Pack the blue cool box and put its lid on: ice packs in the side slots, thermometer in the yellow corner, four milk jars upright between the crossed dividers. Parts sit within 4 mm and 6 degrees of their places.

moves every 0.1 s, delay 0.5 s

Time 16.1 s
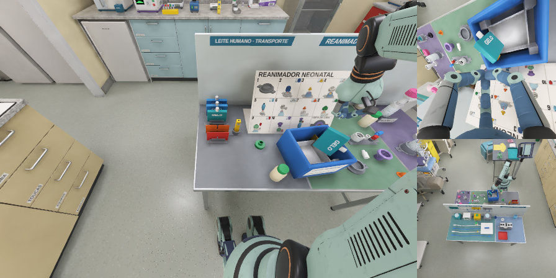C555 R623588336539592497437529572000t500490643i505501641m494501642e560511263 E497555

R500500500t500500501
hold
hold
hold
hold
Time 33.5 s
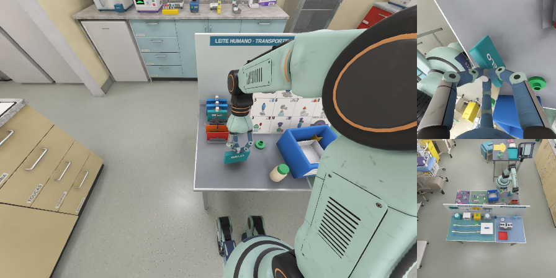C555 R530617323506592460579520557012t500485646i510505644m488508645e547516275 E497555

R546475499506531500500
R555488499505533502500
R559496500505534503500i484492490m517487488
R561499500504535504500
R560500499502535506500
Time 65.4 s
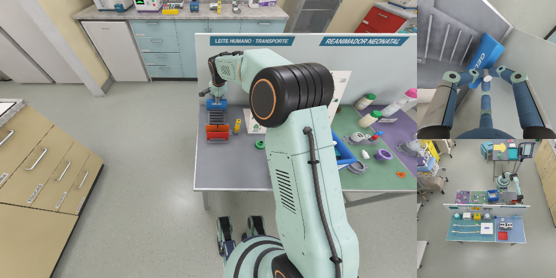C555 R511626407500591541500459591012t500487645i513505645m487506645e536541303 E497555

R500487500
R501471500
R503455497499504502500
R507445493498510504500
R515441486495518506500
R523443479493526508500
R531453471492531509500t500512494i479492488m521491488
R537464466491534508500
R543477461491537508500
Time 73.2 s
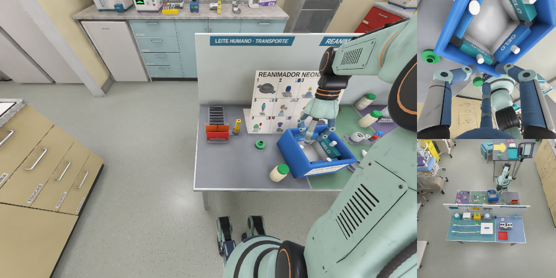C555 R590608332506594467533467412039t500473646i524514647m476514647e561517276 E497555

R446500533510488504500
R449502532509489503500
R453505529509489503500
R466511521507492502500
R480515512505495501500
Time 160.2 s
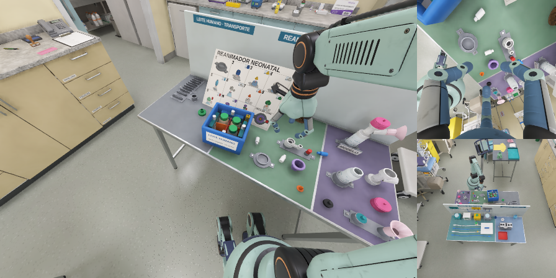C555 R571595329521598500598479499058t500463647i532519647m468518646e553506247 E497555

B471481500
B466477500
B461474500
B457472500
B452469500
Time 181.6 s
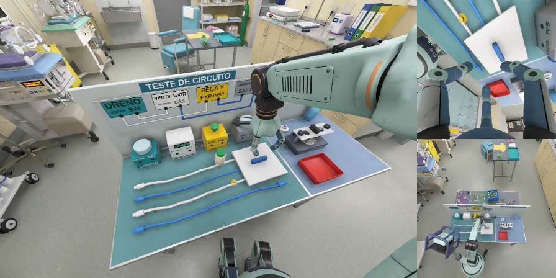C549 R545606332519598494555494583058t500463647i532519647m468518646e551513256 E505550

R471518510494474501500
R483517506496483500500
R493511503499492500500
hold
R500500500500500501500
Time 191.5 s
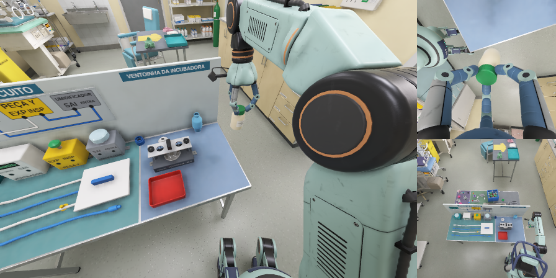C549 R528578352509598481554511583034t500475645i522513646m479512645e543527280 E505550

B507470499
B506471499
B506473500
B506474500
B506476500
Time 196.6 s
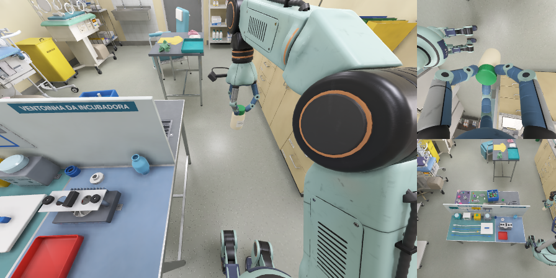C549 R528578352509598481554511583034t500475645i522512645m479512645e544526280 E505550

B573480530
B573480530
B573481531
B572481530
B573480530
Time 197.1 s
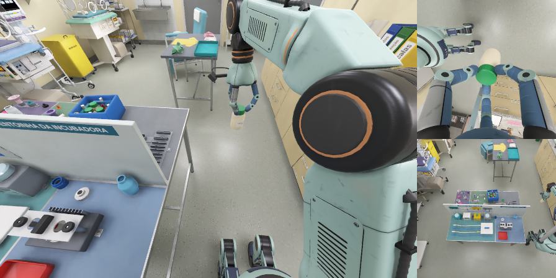C550 R528578352509598481554511583034t500475645i522512645m479512645e543527280 E505550

B572480530
B572481530
B571482530
B569482529
B566482527
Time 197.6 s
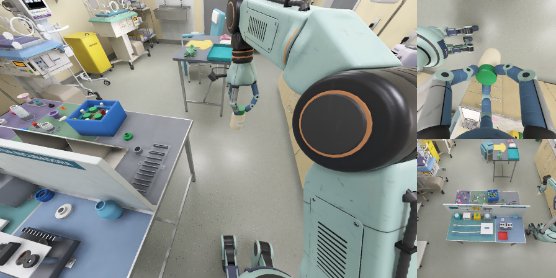C549 R528578352509598481554511583034t500475645i522512645m479512645e543526276 E505550

B564482527
B563483526
B560484525
B558484524
B557484524
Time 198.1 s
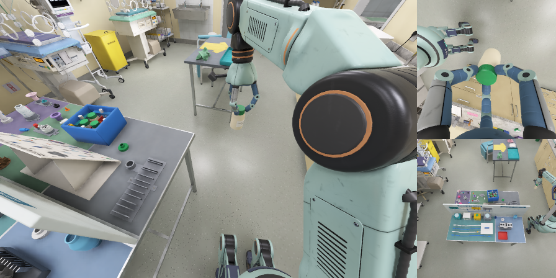C549 R528578352509598481554511583034t500475645i522512645m479512645e544527280 E505550

B554485522
B552486522
B548487520
B545487519
B542488518
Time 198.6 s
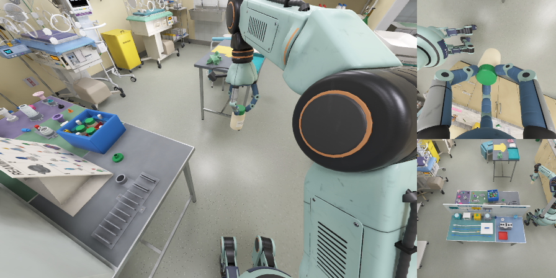C549 R528578352509598481554511583034t500475645i522512645m479512645e544527280 E505550

B539489516
B536490514
B532491513
B528492512
B525493511
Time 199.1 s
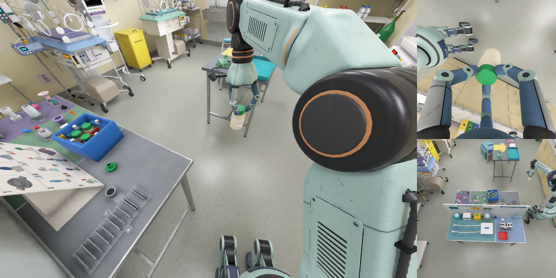C549 R528578352509598481554511583034t500475645i522512645m479512645e544527280 E505550

B521494509
B517495507
B514496506
B510497505
B506498503
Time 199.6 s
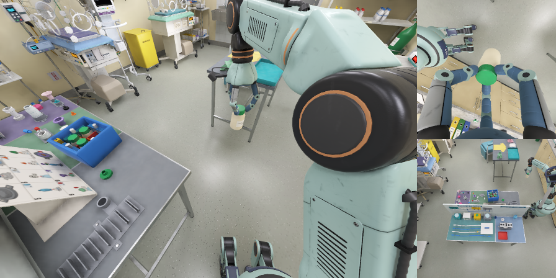C549 R528578352509598481554511583034t500475645i522512645m479512645e544527280 E505550

hold
hold
hold
B501500502
B505498506
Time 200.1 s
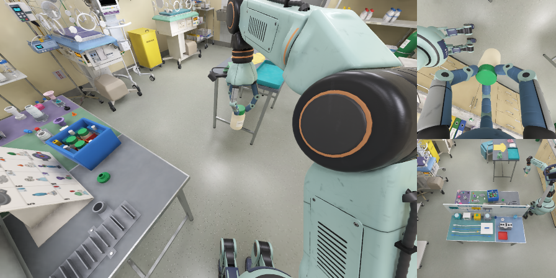C550 R528578352509598481554511583034t500475645i522512645m479512645e544527279 E505550

B509496512
B514495518
B518494524
B523492531
B527490537
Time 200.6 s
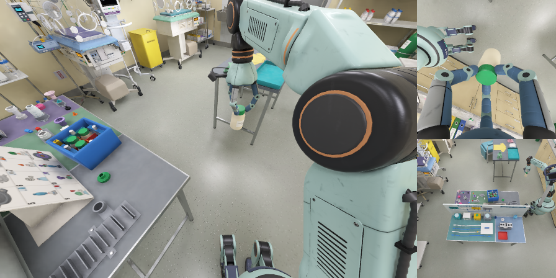C549 R528578352509598481554511583034t500475645i522512645m479512645e544526280 E505550

Rt501514494i482488490m516490492 B531489542
B535488547
B539487552
B543486557
B547485563
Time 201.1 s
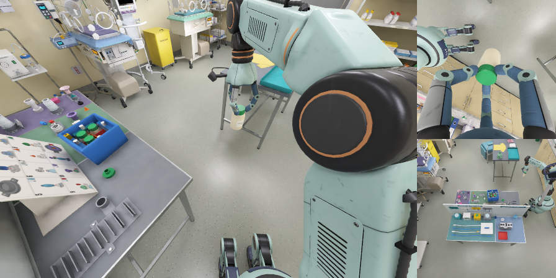C549 R528578352509598481554511583034t500475645i522512645m479512645e544526280 E505550

B549484566
B552483571
B554483573
B557483577
B560482580
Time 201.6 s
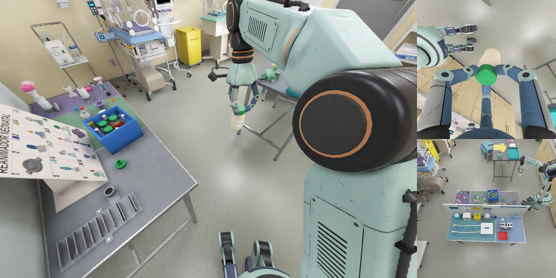C549 R528578352509598481554511583034t500475645i522512645m479512645e544527280 E505550

B560482581
B561481582
B562481584
B563481585
B564481586
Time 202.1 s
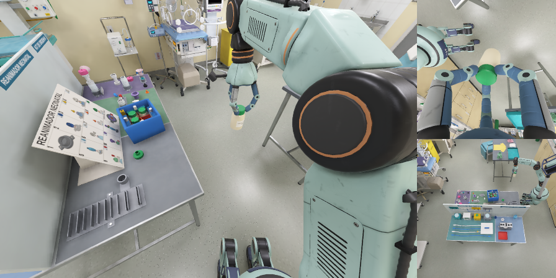C549 R528578352509598481554511583034t500475645i522512645m479512645e544527280 E505550

B564481585
B562481583
B562481584
B560481581
B559482579
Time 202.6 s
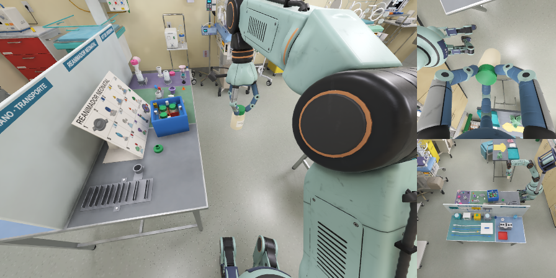C549 R528578352509598481554511583034t500475645i522512645m479512645e544527280 E505550

B558482578
B555483573
B552483570
B549484566
B545485562
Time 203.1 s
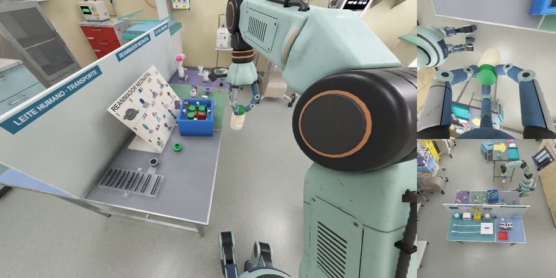C549 R528578352509598481554511583034t500475645i522512645m479512645e543527280 E505550

B542486558
B539487552
B535488547
B531490542
B527491537
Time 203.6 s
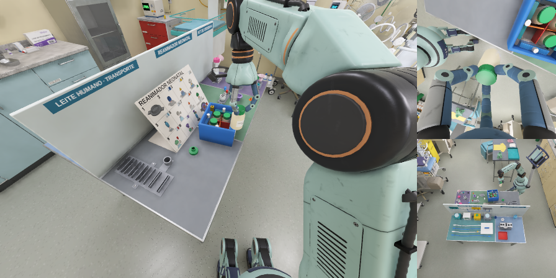C549 R528578352509598481554511583034t500475645i522512645m479512645e544527280 E505550

B522492530
B518493525
B514495519
B509496512
B504498506
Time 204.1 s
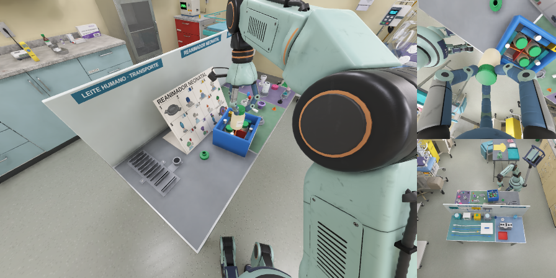C550 R528578352509598481554511583034t500475645i522512645m479512645e544527280 E505550

hold
hold
hold
hold
R512507505500505500500
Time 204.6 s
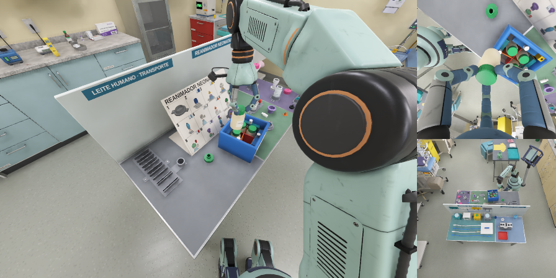C550 R528578352509598481554511583034t500475645i522512645m479512645e544527280 E505550

R526515511499511500500
R539523517499516499500
R543527520499518499500
R534527515499515499500
R521524509499510499500
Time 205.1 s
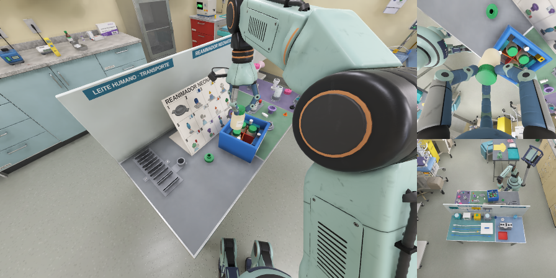C549 R530579353509598481557511582034t500475645i522512645m479512645e545527281 E505550

R509514504500505499500
R502504501500502500500
hold
hold
R500513501502499499500
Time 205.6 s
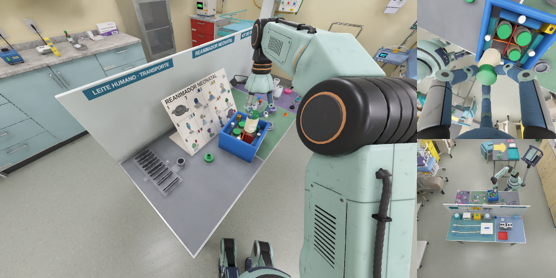C549 R547593360504597476576512563034t500475645i522512645m479512645e551533288 E505550

R499527502503499500500
R499532501
R501529500
R501524500
R500518500
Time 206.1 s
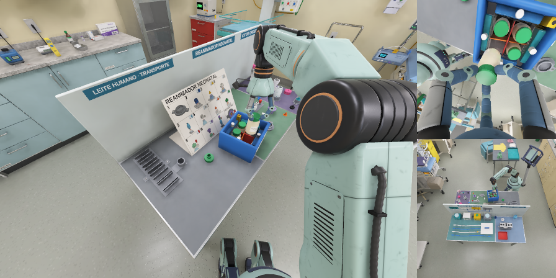C549 R548596361504597477577511562034t500475645i522512645m479512645e551533288 E505550

R498514501
R497513502
R498513503
R500515502
R501520500
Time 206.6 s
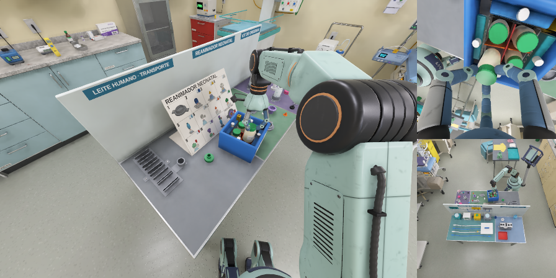C549 R548610361504598478577511563034t500475645i522512645m479512645e552534289 E505550

R501524499
R501520500
R500513500
R500505500
hold
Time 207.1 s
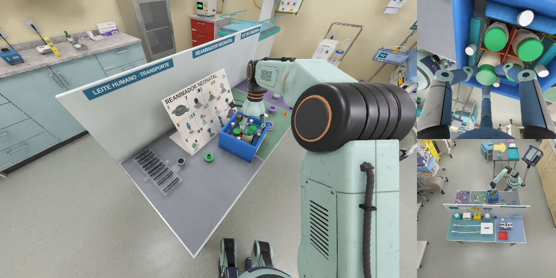C549 R547620362504598478577511563034t500475645i522512645m479512645e551536291 E505550

hold
R500500500t501511496i487490494m512493495
Rt500504498i495497498m504497498
Rt500499500i501501500m499500500
Rt500497500i503501500m497501500
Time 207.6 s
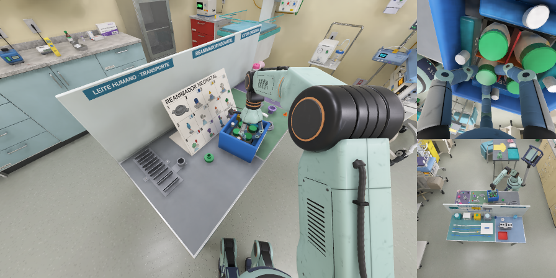C549 R547626362504598479577511563034t500475645i522512645m479512645e551538293 E505550

Ri502501500m498502500
Rm499501500
hold
R500497500t500498500i502501500m499501500
R500494500t500498501m498502501
R500488500t500498501i502502501m497502501
R500483499t500498501
R502478495501500500500i501501501
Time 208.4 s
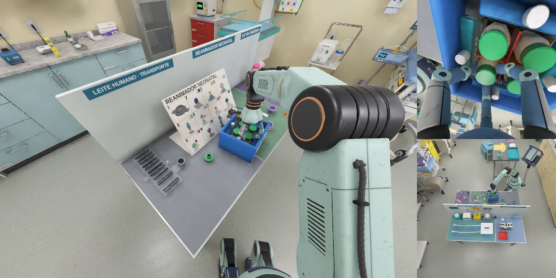C549 R547626362504598479577511563040t500472646i524514646m476513645e551538293 E505550

R506475488502500500500t500499500
R514475473504499500500
R521479459506499501500
R526487449507499502500
R528496446507498502500
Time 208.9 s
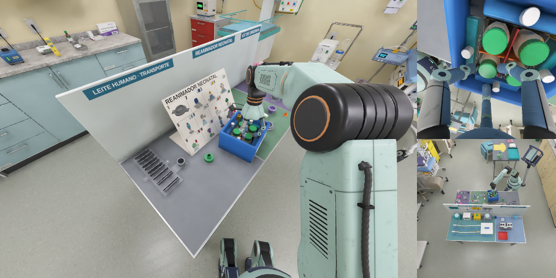C549 R548619361504598479577510563047t500469647i527516647m473515646e552535290 E505550

R529501446508498501500
R526503449507499501500
R520504460505499501500
R514503473503499500500
R507502486
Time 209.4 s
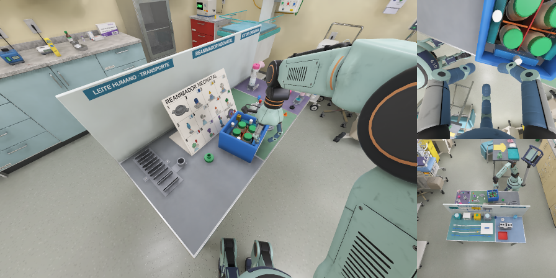C549 R559610340502600491575505565047t500468647i527516647m473515646e556516264 E505550

hold
hold
R500500501500500500500
hold
hold
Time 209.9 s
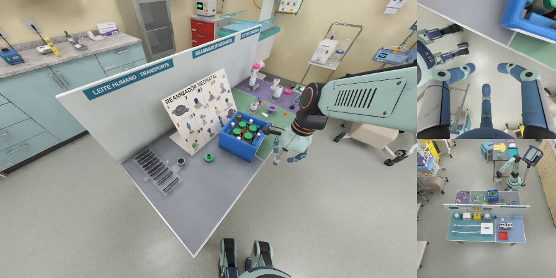C549 R569612322500600500574499567047t500468647i527516647m473515646e556509245 E505550

B498501497
R500500500 B494502492
B489504485
B485506479
B481507473
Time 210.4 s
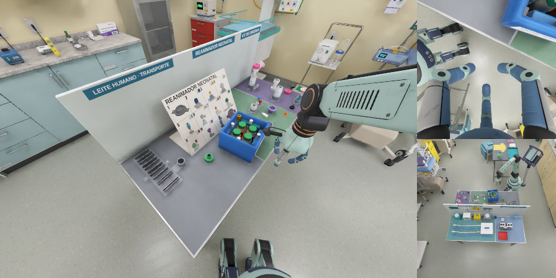C549 R569612322500600500574499567047t500468647i527516647m473515646e556509245 E505550

B478509467
B474510462
B470512456
B466514451
B464515447
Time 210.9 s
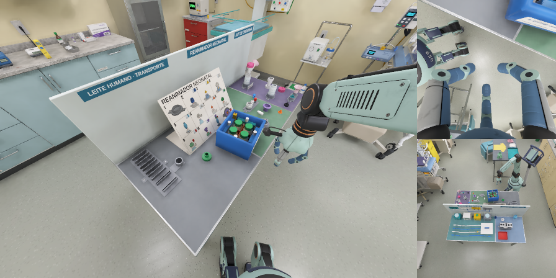C549 R569612322500600500574500567047t500468647i527516647m473515646e556509245 E505550

B460517441
B458518438
B454520433
B453520431
B451522427
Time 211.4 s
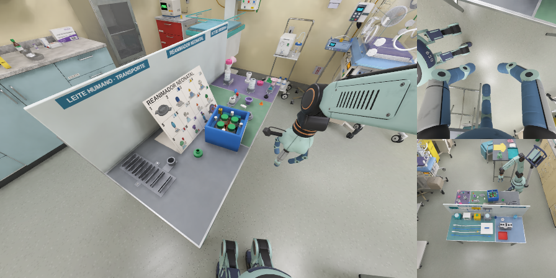C549 R569612322500600500574500567047t500468647i527516647m473515646e555509245 E505550

B448523424
B447523421
B445524418
B444525417
B443526416
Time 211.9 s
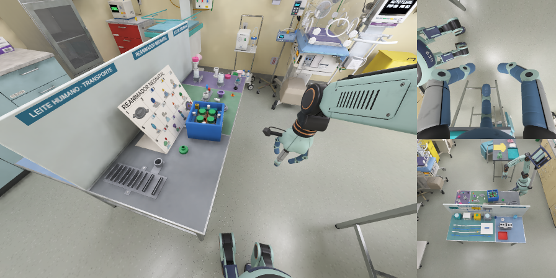C549 R569612322500600500574500567047t500468647i527516647m473515646e555509245 E505550

B443526416
B442526414
B442526413
B443526416
B444526416
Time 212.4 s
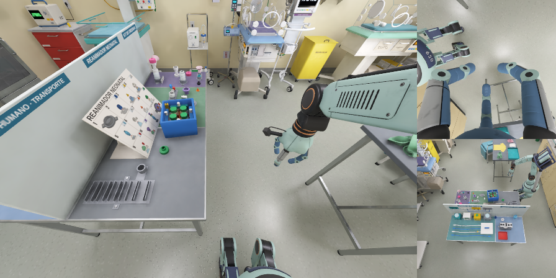C549 R569612322500600500574500567047t500468647i527516647m473515646e555509245 E505550

B445525418
B445524419
B447523422
B449522425
B451521428
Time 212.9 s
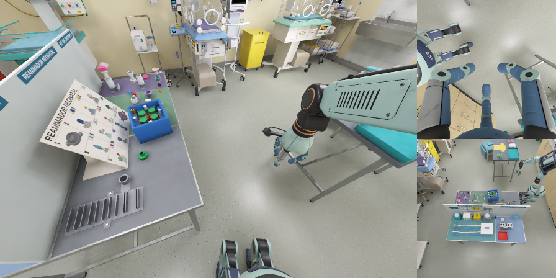C549 R569612322500600500574500567047t500468647i527516647m473515646e556509245 E505550

B453521431
B456520434
B459518439
B461516442
B464514448
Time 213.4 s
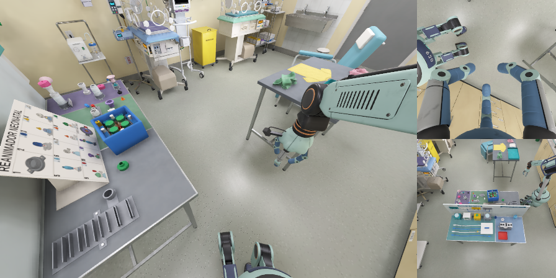C549 R569612322500600500574500567047t500468647i527516647m473515646e556509245 E505550

B467513452
B471512457
B474510462
B478508469
B482507474
